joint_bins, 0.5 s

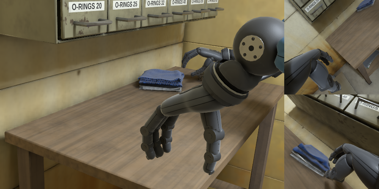R joints 89 130 -123 99 72 29 14, 260 -728 892, 61 -26 -75, 69 -29 67, 33, tips 16 22 124, 26 72 125, 6 72 125, -15 72 121. L joints 92 36 -81 92 84 -59 3, 590 96 959, 0 0 -100, -60 80 0, 70, tips 17 -3 123, 27 -90 125, 6 -90 125, -16 -90 121. Torso joints 305. Camera 791 574 1222, -24 -92 -31, -97 24 5

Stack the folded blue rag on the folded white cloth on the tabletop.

121 132 136 134 128 121 130 90 128 128 128 128 128 128 128 128 128 128 128 128 128 128 128 128 128 128 128 186 128 128 128 128 128 128 128 128 128 128 128 128 128
